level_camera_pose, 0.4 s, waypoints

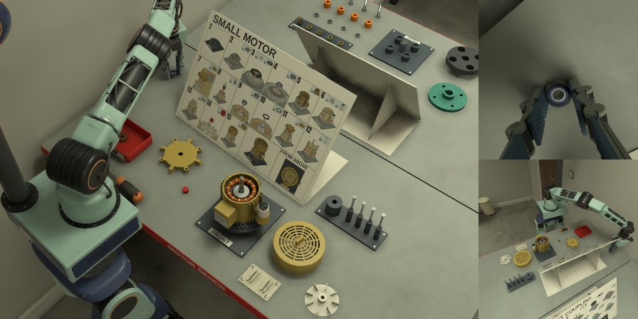R -208 1433 1512, 0 100 0, 87 0 50, 31. Base. Camera 1458, 1 78 62, 100 -1 0
R448858628500600500587500550031 B500500500

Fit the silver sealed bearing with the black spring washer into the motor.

R448822627500600500587500549000
